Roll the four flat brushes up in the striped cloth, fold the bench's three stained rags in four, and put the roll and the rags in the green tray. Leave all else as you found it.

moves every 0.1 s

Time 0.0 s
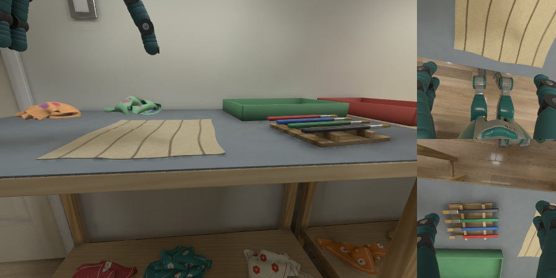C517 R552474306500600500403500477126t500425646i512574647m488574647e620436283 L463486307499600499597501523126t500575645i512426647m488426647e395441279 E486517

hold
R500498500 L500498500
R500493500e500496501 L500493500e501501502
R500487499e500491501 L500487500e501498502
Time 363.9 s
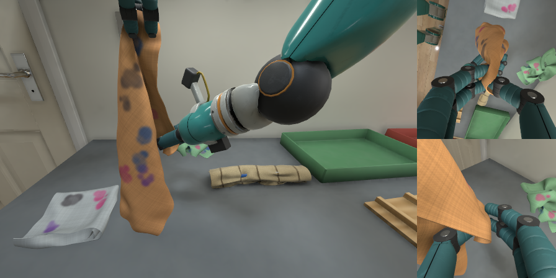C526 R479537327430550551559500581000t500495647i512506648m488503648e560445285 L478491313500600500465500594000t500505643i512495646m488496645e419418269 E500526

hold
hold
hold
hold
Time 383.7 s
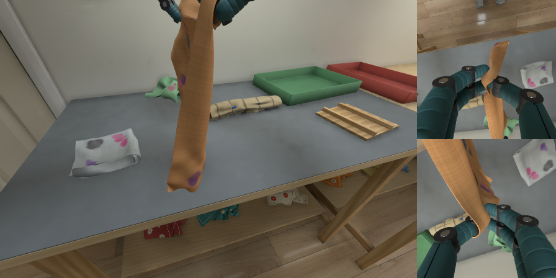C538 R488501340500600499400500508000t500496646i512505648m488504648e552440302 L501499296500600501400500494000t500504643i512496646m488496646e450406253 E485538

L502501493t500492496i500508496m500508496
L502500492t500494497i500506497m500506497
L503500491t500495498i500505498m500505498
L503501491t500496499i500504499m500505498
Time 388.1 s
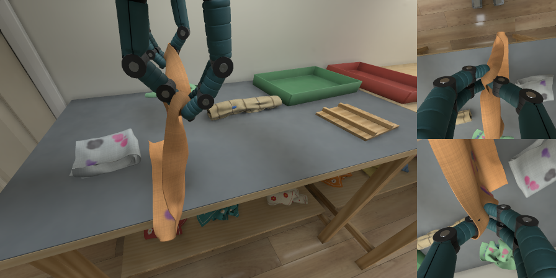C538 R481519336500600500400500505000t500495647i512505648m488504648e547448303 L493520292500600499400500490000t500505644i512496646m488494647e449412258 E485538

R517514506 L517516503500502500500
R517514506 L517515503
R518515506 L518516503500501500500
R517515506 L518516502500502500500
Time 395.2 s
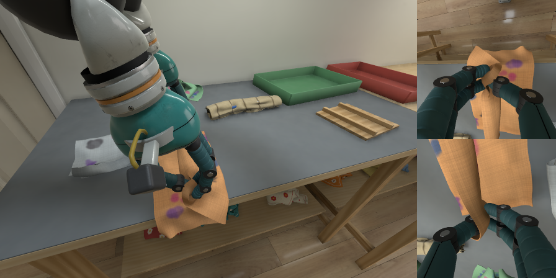C538 R480552334522597510403523494000t500495646i512505648m488504648e531466300 L492552289528596507405529489000t500505644i512496646m488494647e448429268 E485538

R489510498503499493500 L489511493502499493500
R491510499503499494500 L491511494501499493500
R494510499502499495500 L493511495501499493500
R495510500502499495500 L494511495501499494500e484514503
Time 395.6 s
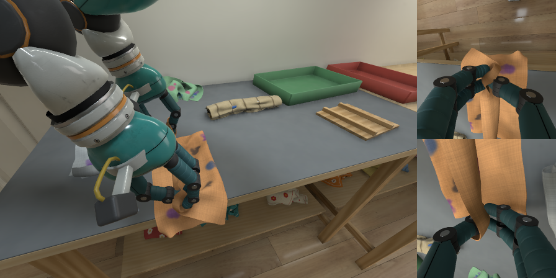C538 R477557332530594513405531493000t500495646i512505648m488504648e522472295 L489557288538592510409539488000t500505644i512496646m488494647e443433270 E485538

R495510500503498495500 L495511495500499494500e481515503
R495510499503498495500 L495511495500499494500e479517503
R495510499502499495500 L495512495500499494500e479518503
R496504501 L497507497e487511501
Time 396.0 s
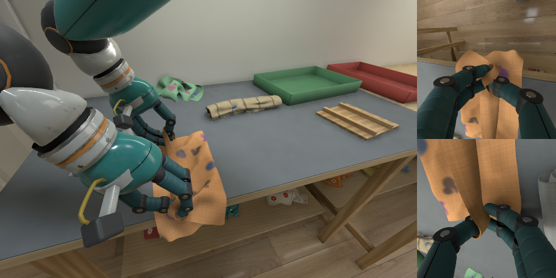C538 R474561331537592516408538492000t500495646i512505648m488504648e514478289 L487561287545588512412546487000t500505644i512497646m488494647e434439271 E485538

L499502497500500499500e495504500
hold
hold
hold
hold
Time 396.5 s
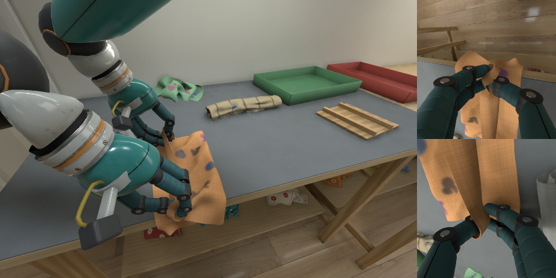C538 R474561331537592516408538492000t500495646i512505648m488504648e513479288 L486561287545588512413547487000t500505644i512497646m488494647e433440271 E485538

R500500502499499501500t500523487i500482490m500482490 L499502497498500502500t500483490i500514492m500516492
R499500502498499503500t500515492i500488494m500488494 L498502497498499505500t500490495i500507496m500509495
R499500501498499505500t500498497i500502497m500503497 L498501497497499506500t500503499i500496499m500498498
R499500501498499505500t500498499i500501499m500501499 L498501496497500506500t500506501i500494500m500496500
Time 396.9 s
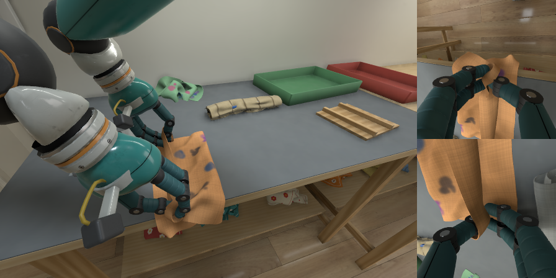C538 R474561331533593515407534490000t500495646i512506648m488505647e515478289 L485561287540591511410541485000t500505644i512496646m488493647e437438271 E485538

R498500502498499505500t500489499i500510498m500510499 L498502497497500506500t500512502i500488501m500491500
R498500501497499505500t500494500i500505499m500506500 L497501498498499507500t500510502m500494500
R498501500497499505500t500487499i500512499m500513499 L497500499498499507500t500513501i500489500m500492500
R498501499497499505500t500496500i500504500m500505500 L498501499498499506500t500504500i500496500m500496500
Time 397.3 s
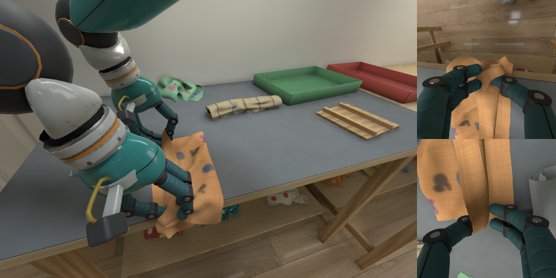C538 R473561332526596512405527488010t500485645i512513646m488513646e519477292 L484562286531595508407532483015t500517646i512484647m488486646e445435271 E485538

R498502499497499505500t500493500i500507500m500507500e507496505 L497501500498499506500t500505500i500495500m500494500
R498501500497499506500i500504501 L497501500498500506500t500501500
R498500500497499508500 L497500499498500506500i500498500
R498500499497499510500t500499500 L497500499498500507500
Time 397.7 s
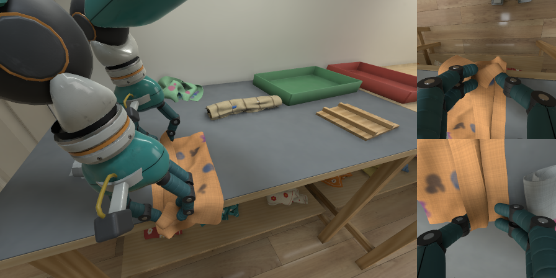C538 R471562331516598508403517485023t500479645i512519646m488519646e523475295 L482562286522597505405523481023t500521646i512480647m488480646e451434270 E485538

R499499499497500511500 L498500499498500507500
R499499499497500511500 L498500499498500507500
R498499500497500511500 L497500499498500507500
R497499500496499511500 L497499500498500507500
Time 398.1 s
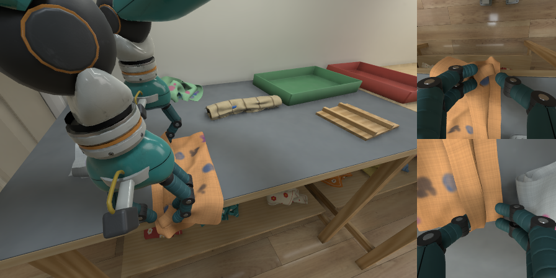C538 R470562331500600504401500484024t500479645i512519647m488520646e533474300 L481562285512599503403512481024t500521646i512480647m488480646e458432269 E485538

R498499499496499511500 L498499499498500506500
R498500499497500510500 L498500499499500506500
R499500500498500507500 L499500499499500504500
hold
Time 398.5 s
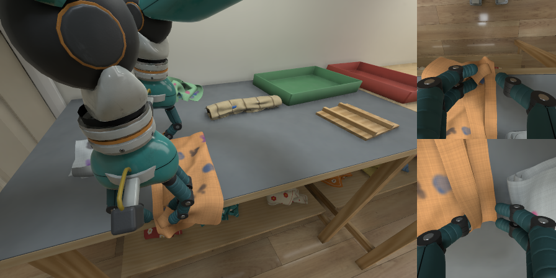C538 R469562331486599500402486484024t500479645i512519647m488520646e540476302 L480562285504600501402504480024t500521646i512480647m488480646e463432268 E485538

hold
hold
R500499498499500503500 L500500499
R501497497497500507500 L499501497499501500500
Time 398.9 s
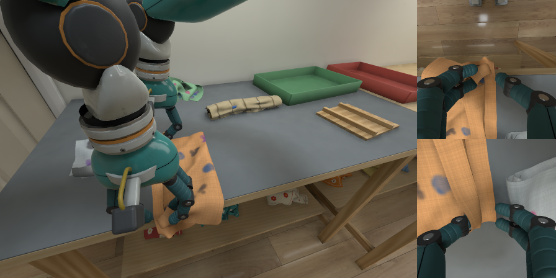C538 R469561330484599499403484484024t500479645i512519647m488520646e542476302 L480562285504600500402504480024t500521646i512480647m488480646e463432268 E485538

R502497497496500508500 L499501496498502500500
R501498496496500508500e516502503 L499501496498502499500
R501497496496500509500e516502502 L499501497499502499500
R501497497496499509500e517505501 L499501497
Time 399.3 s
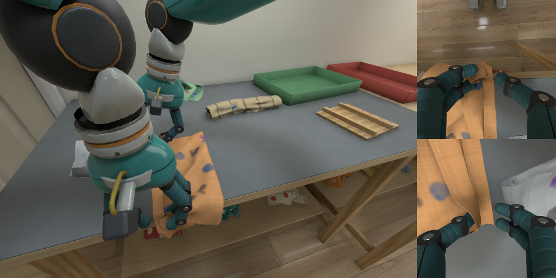C538 R469560329471596493406471485024t500479645i512519647m488520646e549477304 L479562283504600498402504483024t500521646i512480647m488480646e461433269 E485538

R500498495496499509500 L499501496499502499500
R499500492497500509500 L498502495498503498500
R497499493498500509500 L497501496498503498500
R497499493497500509500 L497501496498503498500
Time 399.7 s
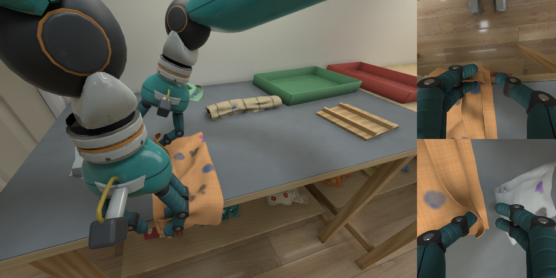C538 R468559326459590489411457486024t500479645i512519647m488520646e556480304 L479563281507600495401506487024t500521646i512480647m488480646e457433269 E485538

R498499492497500509500 L497501495498503498500
R498499492498500508500 L497501495498503498500
R498500491498500506500 L498501496499503498500
R498502489499500504500 L498501496499503497500
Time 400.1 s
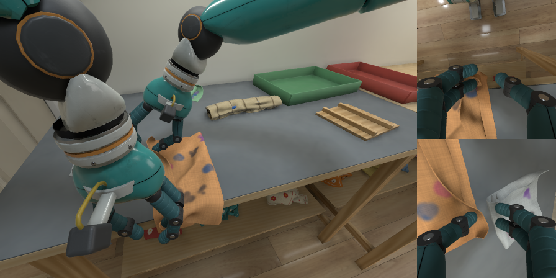C538 R467559322449585486416447488024t500479645i512519647m488520646e562484303 L477564279509599493401509491024t500521646i512480647m488480646e452434270 E485538

R497502489499500503500 L498501495499504497500
R497503489499500502500 L497501495499504498500
R497503489499500502500 L497501495498503498500
R497503489499500502500 L497501495498503498500
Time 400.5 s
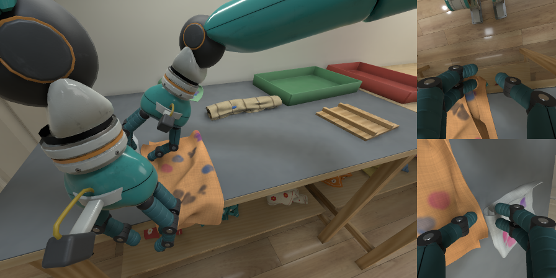C538 R466560317445582485418444489024t500479645i512519647m488520646e564486303 L477564277513599490401512496024t500521646i512480647m488480646e447436271 E485538

R497502491 L497501495499504497500
R497501491e499496501 L497501495500505497500
R497501491 L497501495500505496500e482505500
R498500493 L496500495500506496500e479505500
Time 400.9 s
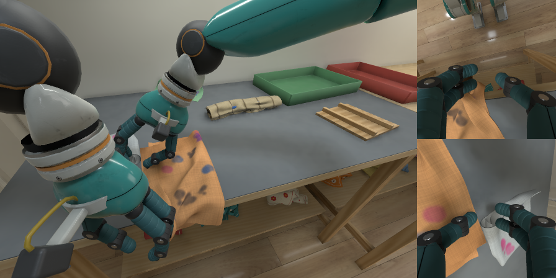C538 R464561313445582485419443489024t500479645i512519647m488520646e563485303 L475564275517598488402517503024t500521646i512480647m488480646e441437271 E485538

R500495497501500498500 L492494497502510497500
R502489502501500496500 L488488499504513497500
R502484505501500496500 L486484501506515497500
R501486505501500496500 L485485500506515496500
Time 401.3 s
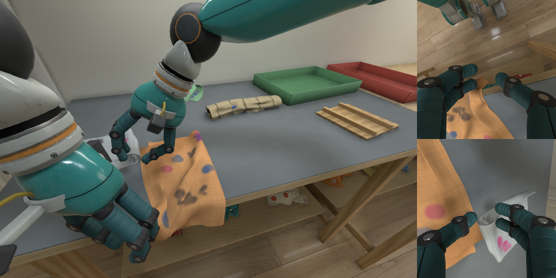C538 R465557314448584486416447488024t500479645i512519647m488520646e563481304 L471560274520598490405521522024t500521646i512480647m488480646e433434269 E485538

R501486505501500495500 L485485500506515496500
R502486504501500495500 L485485500506515497500
R502485504501500496500 L485485500506515497500
R502485505502500496500 L485485501506515496500
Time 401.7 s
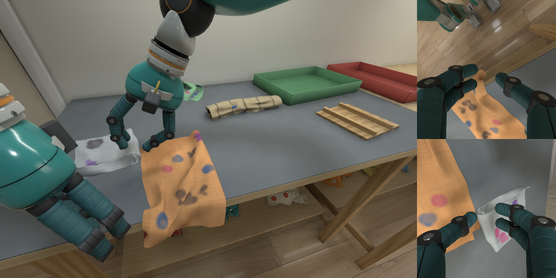C538 R466550316454588487413452487024t500479645i512519647m488520646e561475305 L464553274523597494414524545024t500521646i512480647m488480646e421429263 E485538

R501486505501500495500 L485485501506515496500
R501487504501500495500 L486486500506514497500
R501492502 L492491500504509498500
R501497501
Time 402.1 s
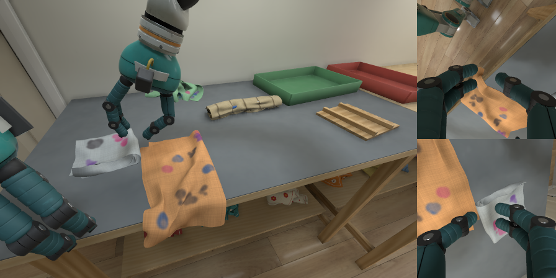C538 R466545317459591489410458487024t500479645i512519647m488520646e560470305 L459547274528596497426523563024t500521646i512480647m488480646e410427257 E485538

hold
hold
R503501499499507498500t500496500i500505500m500505500e500492500
R507503498498514496500t500487500i500513500m500513500
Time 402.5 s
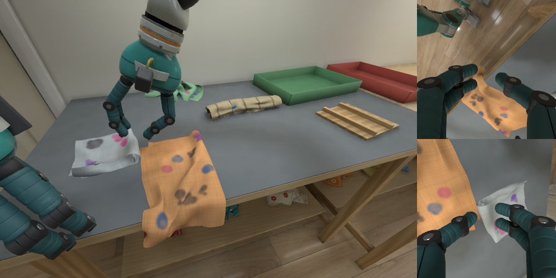C538 R467545317460591490409459491025t500478645i512520647m488520646e559469305 L459547274528596497426524563024t500521646i512480647m488480646e409427257 E485538

R509504497498517495500t500479500i500521500m500521500
R510505497497517495500t500474500i500526500m500526500
R509504498497517495500t500475500i500526500m500526500
R509504498497517495500
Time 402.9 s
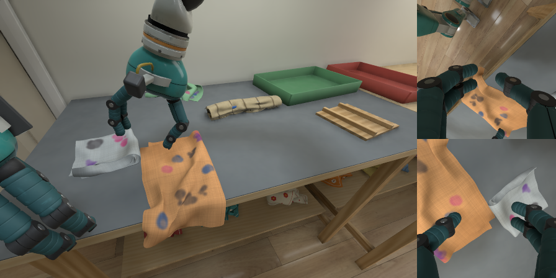C538 R471547316465594496407466516076t500453646i512546647m488546647e560465306 L459548274528596497426524563024t500521646i512480647m488480646e409428257 E485538

R508504497498517495500
R508504497498517495500t500496500e496490500
R508503497497517495500
R509504497497517495500
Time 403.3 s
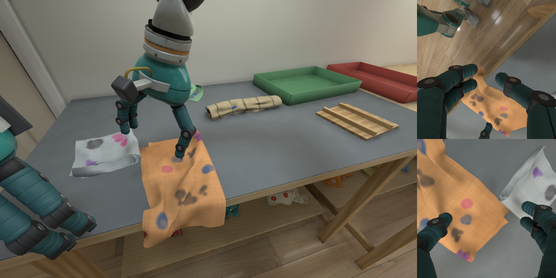C538 R475549315472596501413474541095t500443646i512555647m488555647e559462306 L459548274528596497426524563024t500521646i512480647m488480646e409428257 E485538

R509504498498517495500
R508504498498517494500
R508504497497517494500
R508504498497517495500
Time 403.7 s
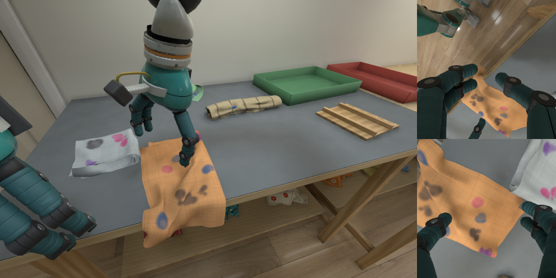C538 R479551314480598504425482563095t500443646i512555647m488555647e557460305 L459548274528596497426524563024t500521646i512480647m488480646e409428257 E485538

R508504498498517495500
R509504498498517495500e494495499
R508503498497517495500
R508503498497517495500
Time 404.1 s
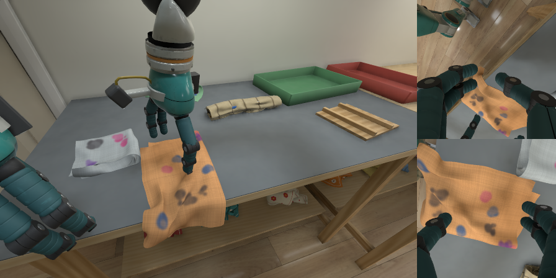C538 R482552313488599504443490581095t500443646i512555647m488555647e555459305 L459548274528596497426523563024t500521646i512480647m488480646e409428256 E485538

R509505497498517495500
R508504498498517495500
R508504498497517495500
R508505498497516495500
